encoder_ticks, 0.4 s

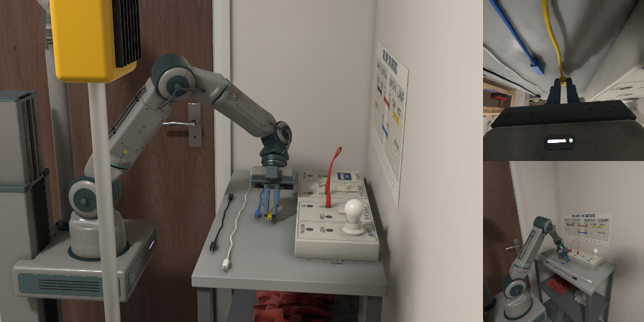R joints 7 31 34 103 -52 83 -38, 524 16 888, -3 -66 -75, 100 -5 0, 11. Torso joints 381. Base. Camera 595 -1491 1482, -9 95 -29, 100 10 0
2123,2399,2431,3220,1457,2989,1612,11,381,0,0,2048

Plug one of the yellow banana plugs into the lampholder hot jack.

2226,2332,2445,3173,1611,2980,1554,0,381,0,0,2048
